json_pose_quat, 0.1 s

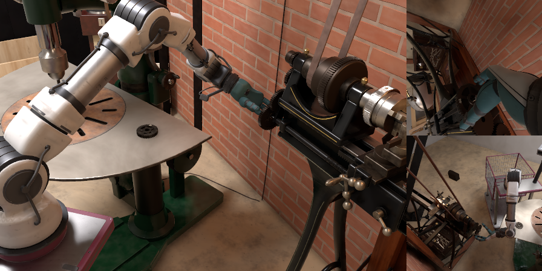R 792 -556 943, -69 -72 0, 55 -53 -65, 96, tips 15 -11 124, 21 102 125, 4 105 126, -12 104 122. Camera -241 -648 1568, 80 22 -56, 27 -96 0
{"arm": {"position": [0.792, -0.556, 0.943], "rotation": [0.038, 0.515, 0.485, -0.706], "gripper": 0.096, "thumb": [0.015, -0.011, 0.124], "index": [0.021, 0.102, 0.125], "middle": [0.004, 0.105, 0.126], "ring": [-0.012, 0.104, 0.122]}}

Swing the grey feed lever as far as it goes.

{"arm": {"position": [0.801, -0.538, 0.944], "rotation": [0.038, 0.501, 0.497, -0.708], "index": [0.021, 0.104, 0.124], "middle": [0.004, 0.104, 0.126]}}
